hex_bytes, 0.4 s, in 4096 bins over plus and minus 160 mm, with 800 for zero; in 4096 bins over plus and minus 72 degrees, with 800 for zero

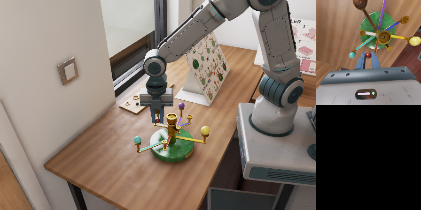R -20 579 724, 0 100 0, 100 0 -5, 17. Base. Camera 758, -2 58 81, 100 3 0

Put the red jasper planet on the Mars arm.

5EE9188DB8077FF790FF7800800800
